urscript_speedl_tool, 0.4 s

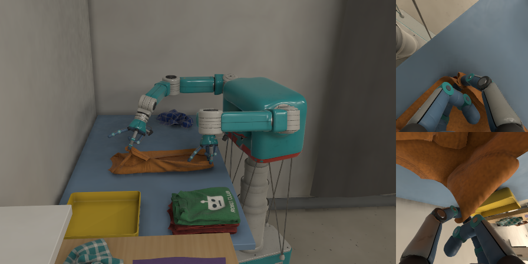R -271 661 1388, -29 76 -57, 22 -53 -82, 1, tips 0 -6 122, -17 0 79, 0 8 122, -98 0 106. L 86 745 1443, 10 91 -40, 21 -41 -89, 2, tips 0 6 122, -17 0 79, 0 -9 122, -98 0 106. Base. Camera 786, 2 38 92, 100 -4 0

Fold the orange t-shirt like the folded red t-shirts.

speedl(in_tool([0.014, 0.039, 0.020, -0.04, 0.03, -0.06]), a=5) # right
rq_move(255) # right
set_thumb([0.000, 0.000, 0.000]) # right
set_index([0.000, 0.000, 0.000]) # right
set_middle([0.000, 0.000, 0.000]) # right
set_ring([0.000, 0.000, 0.000]) # right
speedl(in_tool([0.007, 0.017, 0.009, -0.01, 0.02, -0.07]), a=5) # left
rq_move(255) # left
set_thumb([0.000, 0.000, 0.000]) # left
set_index([0.000, 0.000, 0.000]) # left
set_middle([0.000, 0.000, 0.000]) # left
set_ring([0.000, 0.000, 0.000]) # left
set_base([0.001, 0.008, -0.140])
